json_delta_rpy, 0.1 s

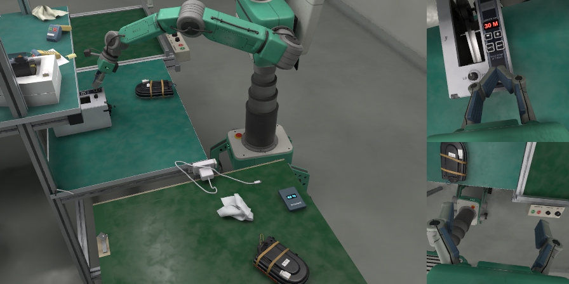R 489 -247 349, 0 0 -100, 0 -100 0, 116. L 760 80 151, 55 6 -83, 12 -99 0, 0. Base. Camera 540 1581 1070, -14 -74 -65, -98 19 -1

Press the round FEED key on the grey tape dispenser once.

{"left": {"position": {"x": 0.0, "y": -0.2, "z": -4.6}}}
